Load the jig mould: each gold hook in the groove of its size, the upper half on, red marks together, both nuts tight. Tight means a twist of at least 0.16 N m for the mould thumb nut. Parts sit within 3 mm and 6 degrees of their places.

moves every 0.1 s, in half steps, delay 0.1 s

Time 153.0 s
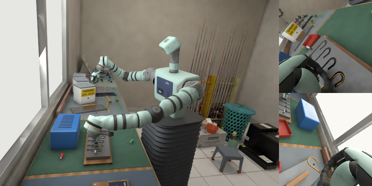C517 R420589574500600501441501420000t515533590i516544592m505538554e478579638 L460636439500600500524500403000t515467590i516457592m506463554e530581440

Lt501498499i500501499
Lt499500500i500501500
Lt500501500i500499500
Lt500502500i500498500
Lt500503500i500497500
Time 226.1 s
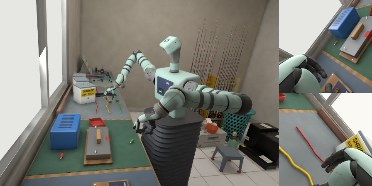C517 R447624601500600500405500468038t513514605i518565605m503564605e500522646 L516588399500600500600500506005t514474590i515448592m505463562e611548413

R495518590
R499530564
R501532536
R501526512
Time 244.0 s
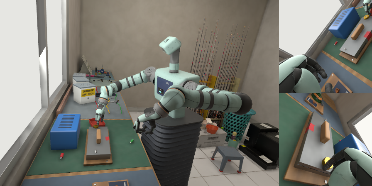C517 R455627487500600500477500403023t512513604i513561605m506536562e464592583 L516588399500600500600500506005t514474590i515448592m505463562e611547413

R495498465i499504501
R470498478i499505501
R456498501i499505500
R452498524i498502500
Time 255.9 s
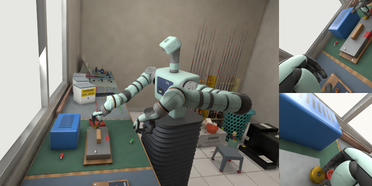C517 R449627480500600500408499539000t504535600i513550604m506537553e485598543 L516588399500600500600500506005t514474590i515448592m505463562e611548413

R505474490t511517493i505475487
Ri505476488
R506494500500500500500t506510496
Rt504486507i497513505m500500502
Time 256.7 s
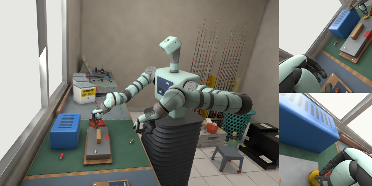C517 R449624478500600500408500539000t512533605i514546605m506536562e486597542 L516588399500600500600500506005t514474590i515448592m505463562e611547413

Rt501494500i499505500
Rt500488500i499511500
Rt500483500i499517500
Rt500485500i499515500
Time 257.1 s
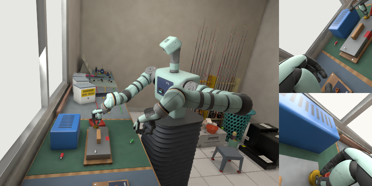C517 R450624478500600500408500539009t513524605i513555606m506537562e486597542 L516588399500600500600500506005t514474590i515448592m505463562e611547413

hold
hold
Ri500501500
hold
hold
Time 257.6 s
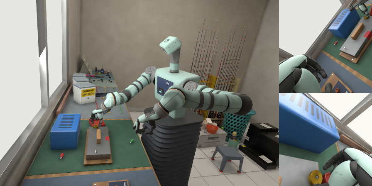C517 R450624478500600500408500539023t512514605i512564606m506536562e486597542 L516588399500600500600500506005t514474590i515448592m505463562e611547413

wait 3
R500498504500478500500
R500502504500456500500
R502504504500442500500
R502502504500434500500
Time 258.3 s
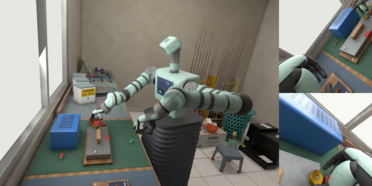C517 R449625478499600500402499518023t512514605i512564606m506536562e479597549 L516588399500600500600500506005t514474590i515448592m505463562e611547413

R500502504500432498500
R500502502498432498500e455482559
R500500502498430498500
R500500502500430498500
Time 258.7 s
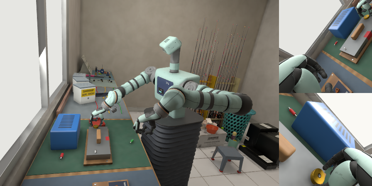C517 R450627478499600500406500466023t513514605i512564606m506536562e470594562 L516588399500600500600500506005t514474590i515448592m505463562e611547413

R500500502500432498500
R500500502498432500500
R500502502498432500500
R500502502498436498500
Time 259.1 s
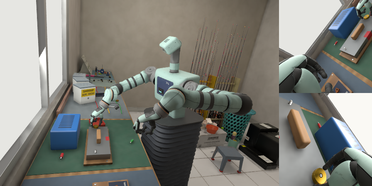C517 R450628478499600501436500423023t513514605i512564606m506536562e466592571 L516588399500600500600500506005t514474590i515448592m505463562e611547413

R498500502498450498500
R498500502498468500500
R500500502500484500500
hold
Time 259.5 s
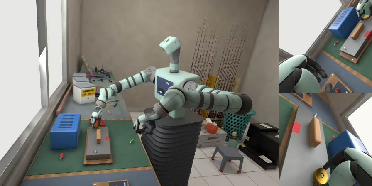C517 R449629478500600500464500407023t513514605i512564606m506536562e465591573 L516588399500600500600500506005t514474590i515448592m505463562e611547413

hold
hold
Rt500506500i500494500
hold
Rt500506500i500493500
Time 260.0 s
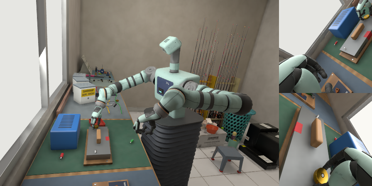C517 R449629478500600500465500406017t513518605i512560606m506536562e465591573 L516588399500600500600500506005t514474590i515448592m505463562e611547413

Rt500505500
Rt500502500i500499500
R500496504t501511497i502487496m500500499
Rt502522492i504476491m500500497
Rt503530488i505468486
R502496504500512500500m500500497
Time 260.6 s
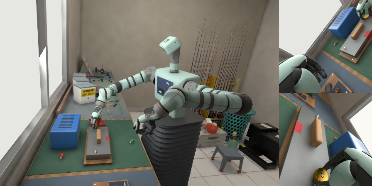C517 R449629478500600500465500406012t512522604i513557605m506537560e465591573 L516588399500600500600500506005t514474590i515448592m505463562e611547413

R502496504500532500500m500500497
R502496502500544500500
R502496504500550500500t506529488i503470486m500500497
R502496504500540502500
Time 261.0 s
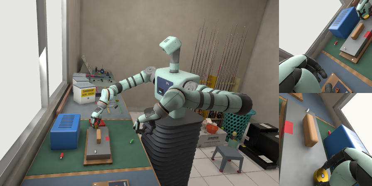C517 R449629478501600500439500421011t507523604i516556605m506537556e466592571 L516588399500600500600500506005t514474590i515448592m505463562e611547413

R500496504500520502500t511529488m500500498
Rt514529488m500500498
hold
Rt516529488m500501498
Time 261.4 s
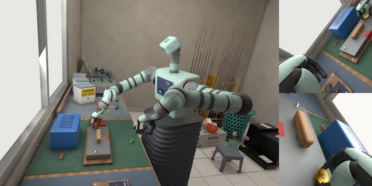C517 R450629478500600500432500426011t505523604i515556605m506537554e467593570 L516588399500600500600500506005t514474590i515448592m505463562e611547413

R498496506500514500500
R498496506500536500500
R504494502500536500500t514530487i503472487
R506494498500520500500
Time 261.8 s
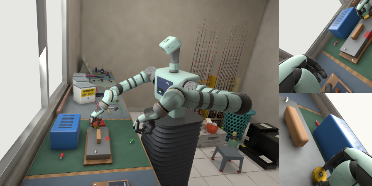C517 R448629479500600500420500440010t509524604i514555605m506538553e468594568 L516588399500600500600500506005t514474590i515448592m505463562e611547413

hold
hold
Rt514529487i503472487
R508496497500512500500
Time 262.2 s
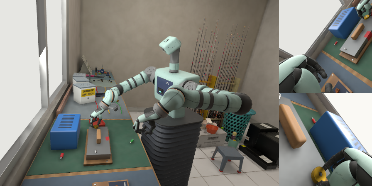C517 R448629479500600500418500442010t509524604i515555605m506538553e468594567 L516588399500600500600500506005t514474590i515448592m505463562e611547413

R508496499500534500500e510500471
R508494499500536500500t516529487
R508494497500520500500
R511494493t507526489
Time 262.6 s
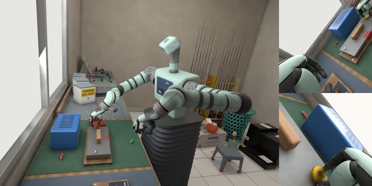C517 R448629480499600500408499460006t509526603i513552604m506538553e470595564 L516588399500600500600500506005t514474590i515448592m505463562e611547413

hold
hold
R504496498500500500500t510519492i505475488
hold
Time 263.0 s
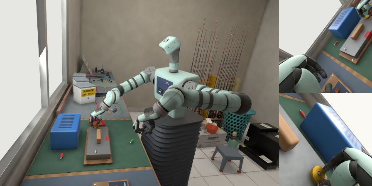C517 R447629480499600500408499461000t506532601i513549604m506538552e470595564 L516588399500600500600500506005t514474590i515448592m505463562e611547413

Rt511521491i505474487
Rt507514494
Rt506509496
Rt506510496i505477488
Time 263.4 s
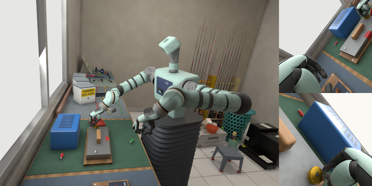C517 R447629480499600500408499462000t510544597i514546603m506538552e470595564 L515588399500600500600500506005t514474590i515448592m505463562e611547413

hold
Rt505501499i504484493m500500502
Rt504484504i501502500m500500504
Rt502471505i500517502m500498507
Rt502468506i500519502m499499507
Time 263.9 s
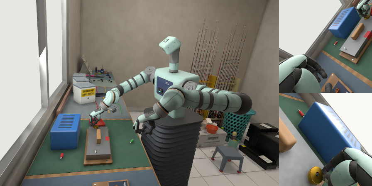C517 R447629480499600500408499462000t508542597i513549604m506537555e470595564 L516588399500600500600500506005t514474590i515448592m505463562e611547413

Rt504466506i500517501
Rt507468505i500506500m500501503
R502502500t507483502
Rt502500501i499499500m500500501
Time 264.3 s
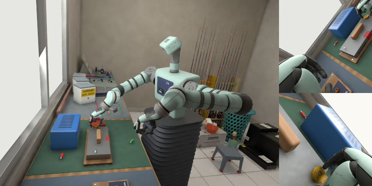C517 R449629479499600500408499461031t512507604i513566606m505537561e470595563 L516589399500600500600500506005t514474590i515448592m505463562e611548413

Rt500508501
Rt499509500i500499500
Ri500498499
hold
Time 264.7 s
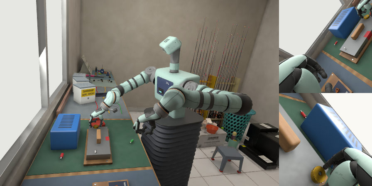C517 R448629480499600500408499461026t513512605i513565606m505537562e470595563 L516588399500600500600500506005t514474590i515448592m505463562e611547413

R502496500500496500500
R504496496500478498500
R509496493498456498500
R509496493498438498500
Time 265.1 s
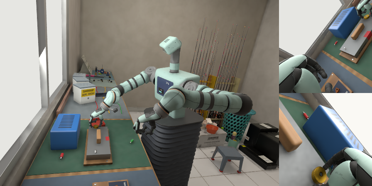C517 R449629478500600500413500450024t513514604i513564605m505537562e468594566 L516588399500600500600500506005t514474590i515448592m505463562e611547413

R506496496500430498500
R504494498500428498500
R502494500498430500500
R502494500498442500500
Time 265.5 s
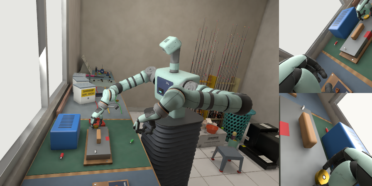C517 R450628477501600501450501414024t513514604i513564605m505537562e465591572 L516588399500600500600500506005t514474590i515448592m505463562e611547413

R502496500498460498500
R500496500500478498500
hold
hold
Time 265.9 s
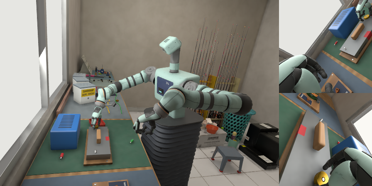C517 R450628476501600501474501403024t513514604i513564605m505537562e464590572 L516588399500600500600500506005t514474590i515448592m505463562e611547413

R502498504
hold
R497498510498502502500
R495500514
R497498512
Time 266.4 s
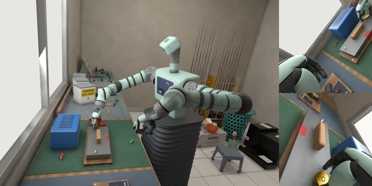C517 R450629478500600500473500404024t513514604i513564605m505537562e464590574 L516588399500600500600500506005t514474590i515448592m505463562e611547413

hold
hold
hold
Rt500504500i500496500
hold
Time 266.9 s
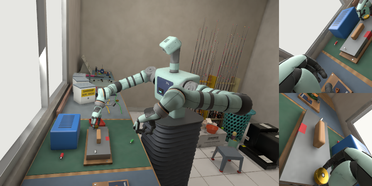C517 R450629478500600500473500404023t513514604i513563605m505537562e464590574 L516588399500600500600500506005t514474590i515448592m505463562e611547413

Rt500504500i500496500
Rt500504500i500496500
Rt500504500i500496500
Rt500504500i500501500
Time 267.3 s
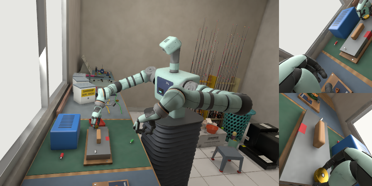C517 R449629478500600500473500404016t513519604i513560605m505536562e464590574 L516588399500600500600500506005t514474590i515448592m505463562e611547413

Rt500504500
Rt500504500
Rt500503499i500494499
Rt500509498i501488498m500500498
Rt501515496i502483496m500500497
hold
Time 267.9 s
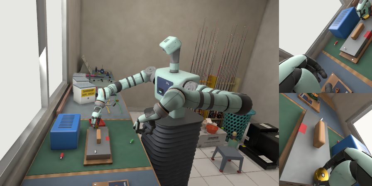C517 R449629478500600500473500404012t513523604i513558605m505536560e464590574 L516588399500600500600500506005t514474590i515448592m505463562e611547413

Rt501516495i502484495m500500497
Ri502484496
Rm500500497
hold
hold
Rm500500498
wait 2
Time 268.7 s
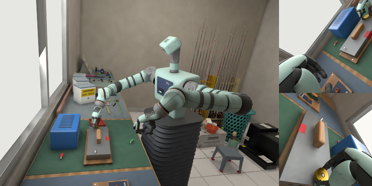C517 R449629478500600500473500404012t513523604i513558605m505537554e464590574 L516588399500600500600500506005t514474590i515448592m505463562e611547413

Rm500501498
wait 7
R500498504t502515495
hold
hold
Rt501510497i501490497m500500501
Rt500497500i500503500m500500502
Rt498495500i501505500
